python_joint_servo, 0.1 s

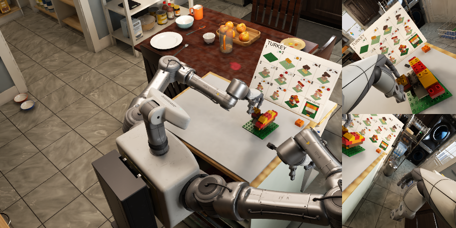R joints 104 87 -99 130 -113 59 -106, 503 -260 156, 0 0 -100, 100 0 0, 74, tips 11 6 134, 25 96 135, 7 96 135, -11 43 71. L joints 77 54 -81 116 43 -77 92, 680 135 105, 6 1 -100, -99 -9 -6, 13, tips 16 -30 122, 18 -71 124, 7 -47 73, -11 -44 65. Torso joints 710. Base. Camera -313 -732 1291, 38 64 -67, 80 -59 -11
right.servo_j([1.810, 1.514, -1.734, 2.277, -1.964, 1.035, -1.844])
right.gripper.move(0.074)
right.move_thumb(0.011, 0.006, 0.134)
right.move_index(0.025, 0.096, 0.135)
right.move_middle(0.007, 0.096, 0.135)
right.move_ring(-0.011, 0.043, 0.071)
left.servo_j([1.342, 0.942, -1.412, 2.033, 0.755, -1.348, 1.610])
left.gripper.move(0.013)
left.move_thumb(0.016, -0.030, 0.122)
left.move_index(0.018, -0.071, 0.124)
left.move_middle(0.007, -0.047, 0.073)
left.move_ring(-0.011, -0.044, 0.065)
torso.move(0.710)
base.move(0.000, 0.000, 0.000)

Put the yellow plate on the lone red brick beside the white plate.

right.servo_j([1.809, 1.513, -1.734, 2.275, -1.963, 1.034, -1.845])
right.gripper.move(0.075)
right.move_thumb(0.012, 0.005, 0.134)
right.move_index(0.026, 0.096, 0.135)
right.move_ring(-0.011, 0.044, 0.071)
left.servo_j([1.335, 0.935, -1.416, 2.027, 0.748, -1.344, 1.611])
left.gripper.move(0.000)
left.move_thumb(0.015, -0.035, 0.121)
left.move_index(0.019, -0.065, 0.121)
left.move_middle(0.007, -0.047, 0.075)
left.move_ring(-0.011, -0.044, 0.066)
